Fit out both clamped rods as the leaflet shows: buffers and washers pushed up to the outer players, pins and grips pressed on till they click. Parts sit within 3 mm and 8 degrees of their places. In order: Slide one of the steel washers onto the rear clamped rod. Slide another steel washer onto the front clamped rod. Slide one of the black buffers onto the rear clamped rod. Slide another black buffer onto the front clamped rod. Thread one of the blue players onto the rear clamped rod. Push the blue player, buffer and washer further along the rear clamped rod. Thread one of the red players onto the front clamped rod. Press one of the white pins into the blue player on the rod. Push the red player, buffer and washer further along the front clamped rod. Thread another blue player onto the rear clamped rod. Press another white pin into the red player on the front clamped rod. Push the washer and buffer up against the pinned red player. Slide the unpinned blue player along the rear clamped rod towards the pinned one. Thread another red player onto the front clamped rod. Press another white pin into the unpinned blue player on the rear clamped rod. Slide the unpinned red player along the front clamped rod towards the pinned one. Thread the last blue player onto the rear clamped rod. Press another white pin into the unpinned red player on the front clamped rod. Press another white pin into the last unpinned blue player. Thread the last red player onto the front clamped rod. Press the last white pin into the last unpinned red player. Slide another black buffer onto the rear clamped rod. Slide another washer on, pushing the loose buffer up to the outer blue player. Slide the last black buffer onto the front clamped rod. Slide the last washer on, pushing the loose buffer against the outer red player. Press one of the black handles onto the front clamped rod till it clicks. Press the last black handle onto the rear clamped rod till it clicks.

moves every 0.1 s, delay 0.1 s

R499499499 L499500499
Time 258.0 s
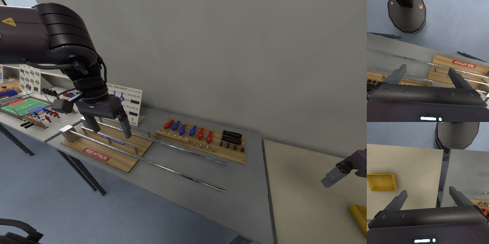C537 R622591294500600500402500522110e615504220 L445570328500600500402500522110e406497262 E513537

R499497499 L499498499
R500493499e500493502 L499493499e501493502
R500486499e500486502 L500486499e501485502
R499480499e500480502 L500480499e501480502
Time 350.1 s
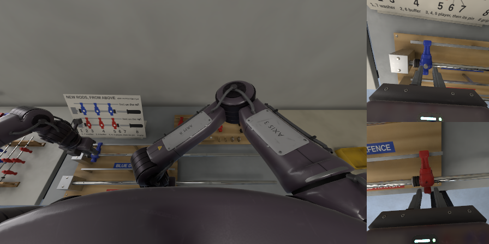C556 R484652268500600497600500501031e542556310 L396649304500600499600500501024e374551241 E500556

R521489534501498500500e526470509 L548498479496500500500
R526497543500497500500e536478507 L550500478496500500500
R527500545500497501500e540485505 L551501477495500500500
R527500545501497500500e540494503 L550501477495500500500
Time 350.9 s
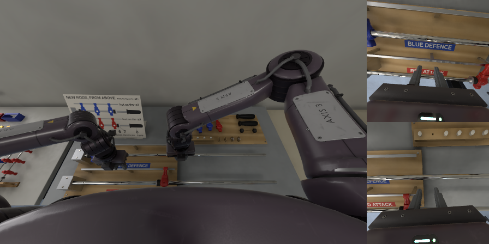C556 R506648307500600498600500509031e570544312 L441649284500599485600500501031e380551268 E500556

R527503544501497500500 L550501477496500500500
R527505545501497500500 L551501477496500500500e537508552
R527508544501497500500 L551501477495500499500
R527512543501497500500 L549500478495500500500
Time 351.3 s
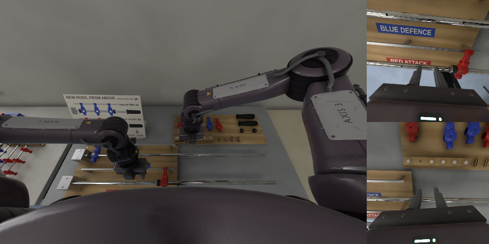C556 R515650324500600499599500513031e578543310 L460649275500598480600500500031e395554290 E500556

R526515542501498500500 L549500478496500500500
R524518540501498500500e498509501 L543500480496500499500
R523521538501497500500e494510503 L532500485
R517521528 L518500491499500500500
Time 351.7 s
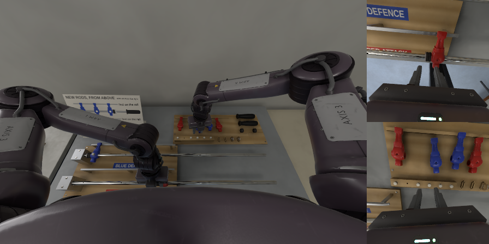C556 R527659345500600499598500518031e577546310 L480649266500596473600500500031e413560302 E500556

R509520515 L507500495
R502516504
R500507500
hold
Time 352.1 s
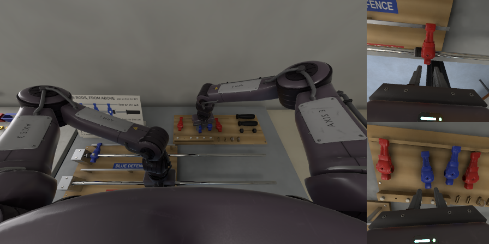C556 R530666349500600500598500518031e575551311 L483650265500596473600500500031e416562303 E500556

R500499499
L500500500
R501503500 L500504500
R501510500 L499510500
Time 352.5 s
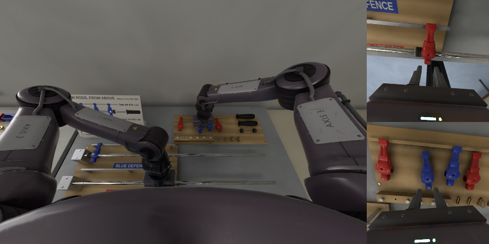C556 R530666350500600500598500518031e575551311 L482650266500596473600500500031e416562303 E500556

R501516500 L498515500
R501519500 L499519499
R500517500e496517498 L499518499
R500511499e499516498 L500512499
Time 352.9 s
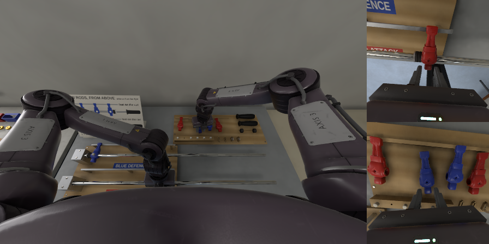C556 R530673350500600500598500518031e573557311 L482657266500596473600500500031e416566302 E500556

R501506499 L501506499
hold
hold
hold
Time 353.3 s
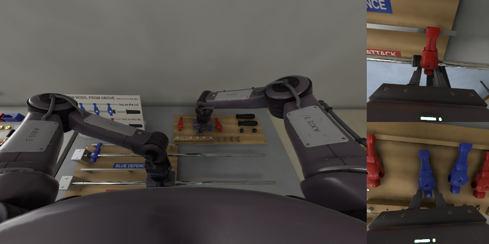C556 R530676350500600500598500518031e573559311 L482660266500596473600500500031e416567302 E500556

R500499499500500500480 L500500499500500500483
hold
hold
hold
L500499499
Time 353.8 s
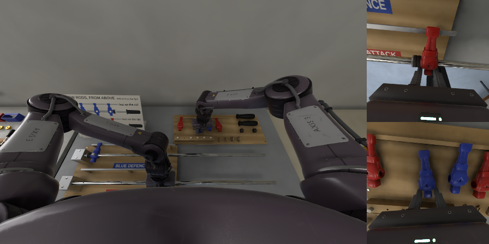C556 R530676350500600500598500518020e573559311 L482660266500596473600500500019e416567302 E500556

hold
L500499499500500500493
L500500499500500500504
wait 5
L489499499
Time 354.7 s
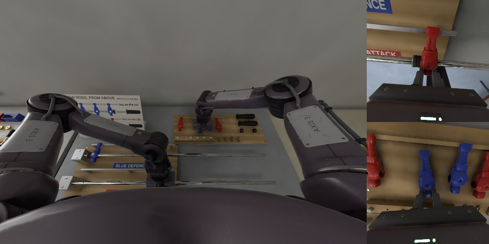C556 R530676350500600500598500518019e573559311 L482660266500596473600500500019e416567302 E500556

L476499499
L462500499e461487480
L452500499e454482472
L447499499
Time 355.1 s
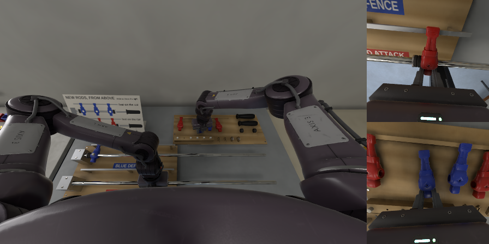C556 R530676350500600500598500518019e573559311 L469660266500596473600500500019e401562293 E500556

L446499500
L447500499
L448500499e461492440
L447499499e469492438
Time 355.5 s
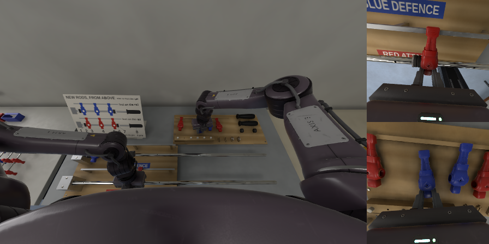C556 R530676350500600500598500518019e574559311 L446660266500596473600500500019e381556269 E500556

L446499499
L447500499
L448500499
L450499499
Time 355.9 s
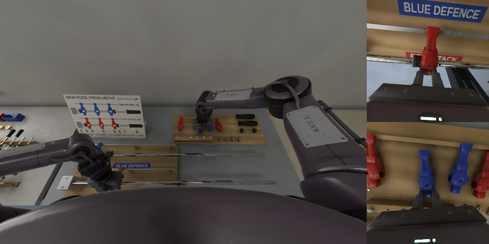C556 R530676350500600500598500518019e574560311 L422660266500596473600500501019e374552244 E500556

L455499499
L466499499
L479499499
L491499500
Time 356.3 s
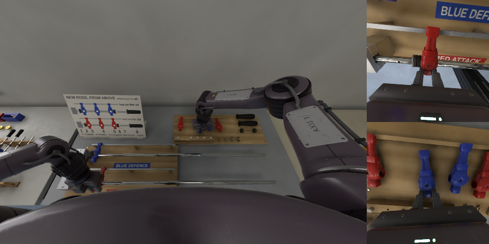C556 R531676350500600500598500518019e574560311 L405660265500596473600500501019e374551232 E500556

hold
hold
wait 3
L502500500
hold
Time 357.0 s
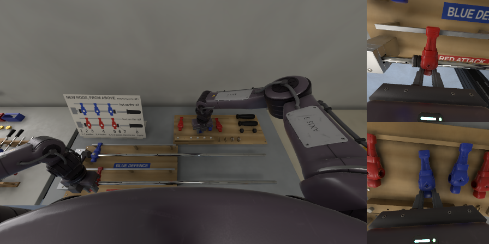C556 R531676350500600500598500518019e574560311 L403660266500596473600500501019e374551233 E500556

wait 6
L501499500500500500500
L497499500
L490499500
L484500500
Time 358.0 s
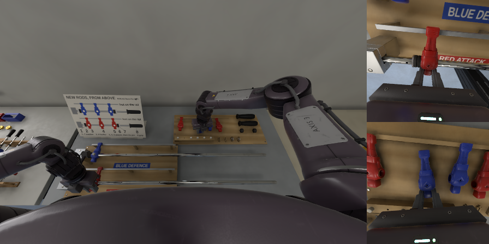C556 R530676350500600500598500518019e574560311 L401660266500596472600500501019e373551232 E500556

L481500500
L481499500
L483499500
L487499500
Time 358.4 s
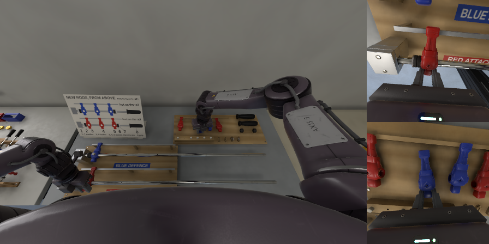C556 R530676351500600500598500518019e574560311 L393660266500596473600500501019e374550228 E500556

L492499500
L496499500
L498499500
hold
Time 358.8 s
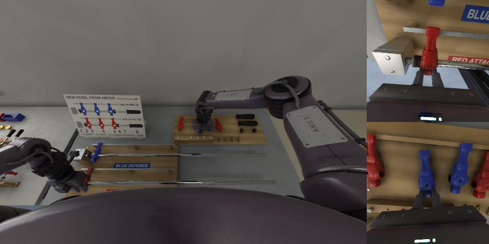C556 R530676351500600500598500518019e574560311 L391660265500596472600500501019e374550228 E500556

hold
R501491499 L500499500500500500512
R502481499
R505471498
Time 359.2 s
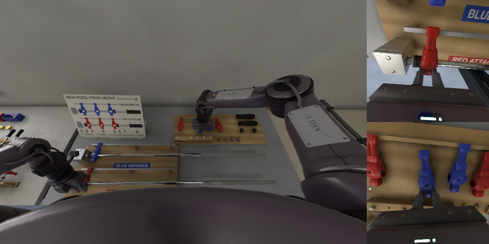C556 R531672351500600500598500518019e575557311 L391660265500596472600500501019e374550228 E500556

R511467495
R526474490500501500500
R540486486500503500500
R549494483500503501500
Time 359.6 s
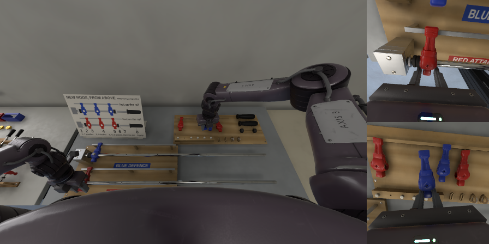C556 R541662347500600501599499516019e589549308 L391660266500596472600500501031e374550228 E500556

R552498482500503501500 L501498500
R551499482500503500500 L501489500
R550499483e536502474 L502478500
R551499482499502500500e538506470 L508472502e500496493
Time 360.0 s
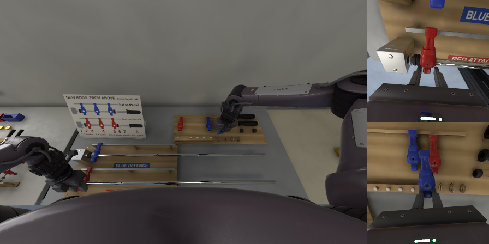C556 R563661340500600501599500512019e607548297 L391655266500596473600500501031e374550225 E500556

R552499481499503500500e536507467 L517471507501500500493
R552499482500503500500 L530481515502500500500
R552499482500503500500e529506465 L541493522502500500500e496499535
R552499483500503500500 L546499526502500500500e497501546
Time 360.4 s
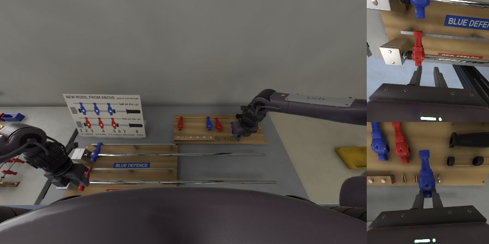C555 R585660333499600500600500508019e622550282 L402647273500597475600500501024e373549231 E500556

R552500483500503499500 L547501526503500500500e500507547
R550499483500502499500 L547500526504500500500e505509547
R550498481500503500500 L547500525503500500500e507510550
R549499479500503500500 L546501524503500499500
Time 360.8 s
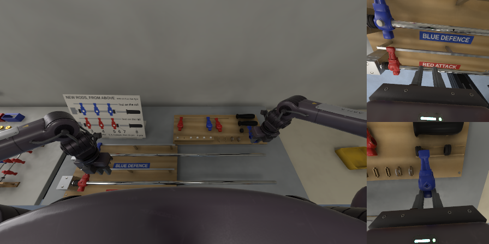C556 R608660325500600500600500504019e630550266 L423647284500598479600501501024e374553252 E500556

R545499476500503500500 L547500525503500499500
R530499466 L547500526503500500500e521501555
R513499458 L546500526503500500500e528489558
R501499460 L545500526504500500500e532486554
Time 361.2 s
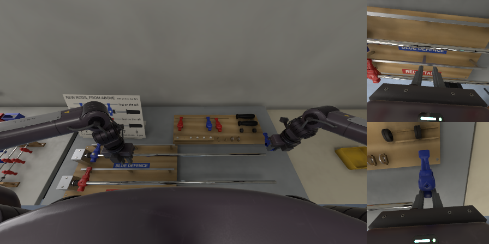C556 R621660311500600500600500501019e634551249 L444648296500599484600500501024e383553275 E500556

R494499467 L544500525503500500500e534491547
R489498480 L545500525503500499500e538493543
R488499491 L545500526503500499500e541493540
R492499497 L545500526503500500500e543497534
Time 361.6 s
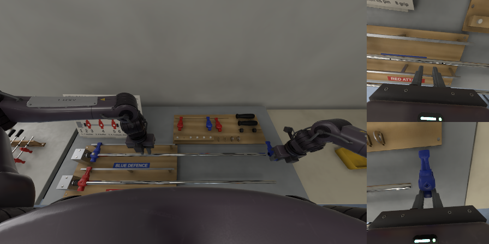C556 R618660302500600500600500501019e635551241 L464648308500599488600500501024e400549296 E500556

L545500526504500500500e542501528
L545501525504500499500e543504525
L545503525504500499500
L545505525504500500500
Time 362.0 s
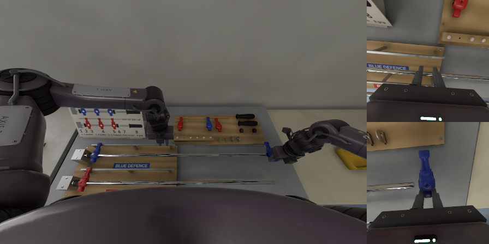C556 R617660301500600500600500501019e635551240 L484649320500600493600500501024e419551306 E500556

L544508525503500500500
L544512525503500499500
L543515524503500499500
L540517523504500500500
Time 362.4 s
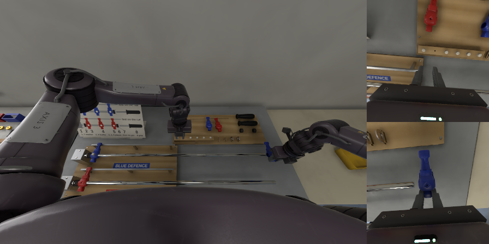C556 R617660301500600500600500501019e635551240 L504654331500600497600500501024e440555311 E500556

R499499499 L535519520504500500500
L522520512
L509519505
L501512501
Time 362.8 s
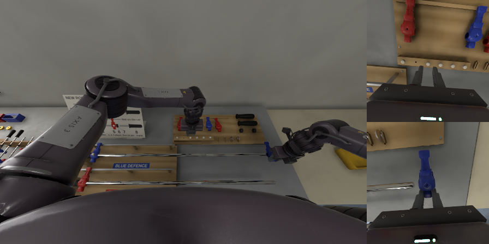C556 R617660301500600500600500501019e634551240 L514663338500600499600501501024e453561311 E500556

hold
hold
L499499499
L499501499
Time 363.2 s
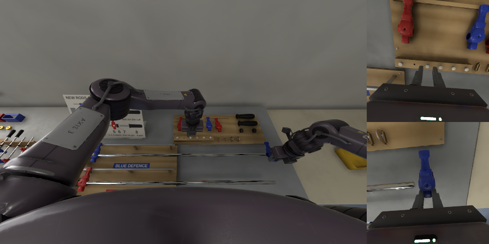C556 R617660301500600500600500501019e635551240 L515664338500600500600500501024e454562311 E500556

L498508498
L497515498
L497515498
L498511499
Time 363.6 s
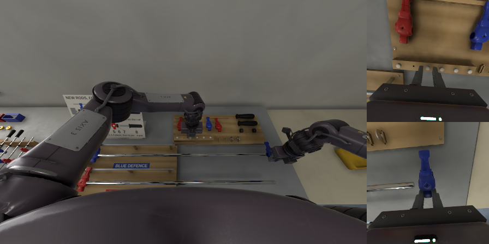C556 R617660301500600500600500501019e635551240 L514669338500600500600500501024e455565310 E500556

L499506499
hold
hold
L499499499500500500476
hold
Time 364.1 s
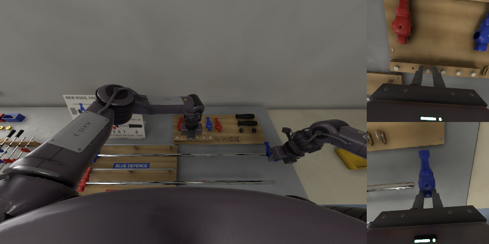C556 R617660301500600500600500501019e635551240 L514671338500600500600500501024e455566310 E500556

hold
L499499498
hold
hold
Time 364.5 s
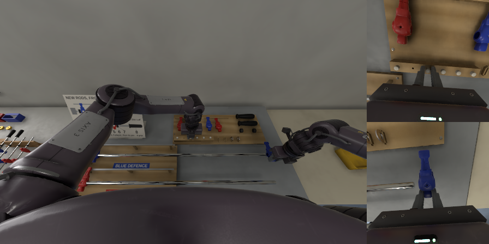C556 R617660301500600500600500501019e635551240 L514671337500600500600500501010e455566310 E500556

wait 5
L498499499
L497499498
hold
L497499499
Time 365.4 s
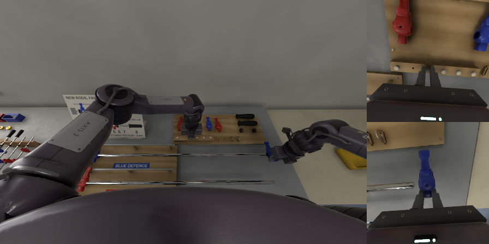C556 R617660301500600500600500501019e634551240 L514671337500600500600500501010e455566310 E500556

hold
hold
R494498499
R490498498
R490499498
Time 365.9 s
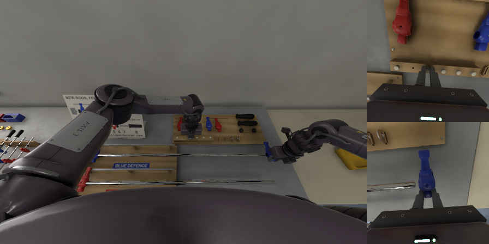C556 R615660301500600500600500501019e634551241 L514671337500600500600500501010e454566310 E500556

R492499499 L497498499
R494499499 L497495499
R492499499 L497490499
R485499498 L497486499
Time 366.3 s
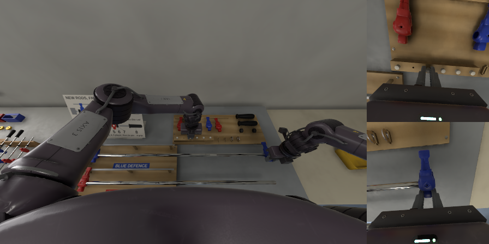C556 R612660301500600500600500501019e634551242 L514669337500600500600500501010e454565310 E500556

R476498499501499500500 L497481499
R472499500 L497471499e496481503
R469499500 L497460499
R460499499 L494455496
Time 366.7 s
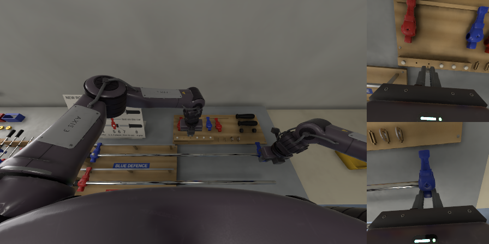C556 R601660301500600500600500502019e634551247 L513657337500600500600500501010e451557312 E500556

R451499499 L489457493
R446498499 L483471490e483472501
R444498499 L479485488
R444499499501500501500 L475493487
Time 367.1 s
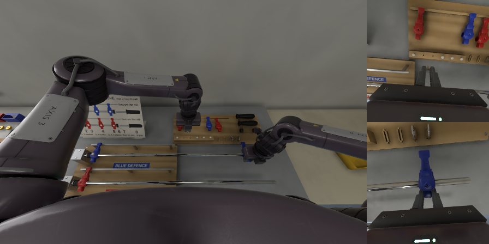C556 R579660301500600500600500502019e630552264 L507643334500600500600500501010e442546312 E500556

R444499499 L471496485
R444499499501500500500e470507551 L463498480
R444499499e464506552 L455499476
R444499499 L451500474
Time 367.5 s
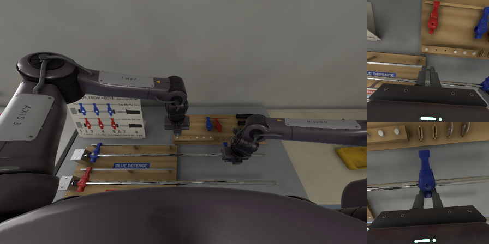C556 R555660300500600501600500502019e618555285 L491643326500600500600500501010e425545308 E500556

R444499499 L451501474
R444499499501500500500 L451501474500500500500
R445499499 L451502474
R445499499502500500500 L452502474e457496470
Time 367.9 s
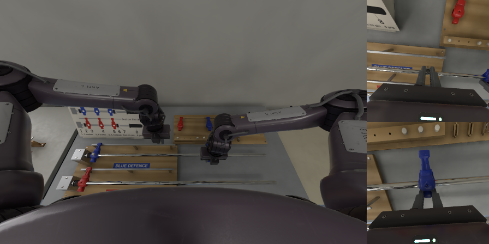C556 R531660300500600502600500502019e597560302 L470643314500600501600500501010e405544298 E500556

R445499499 L452502474
R445499499 L452501475
R445499499502500501500e442499515 L452501474e458508452
R448499499e442492511 L452501474
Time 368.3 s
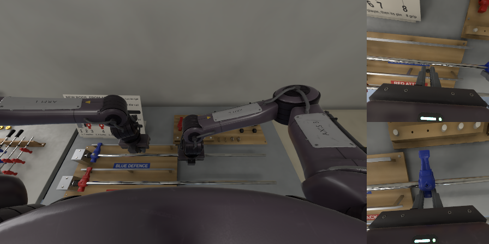C556 R506660300500600504600500501019e573563310 L449644303500600500600500501010e386545279 E500556

R452499499e450496505 L452501474
R460499499499500500500 L453501475
R469498499498500500500 L454501475
R476498499498500501500 L454501474
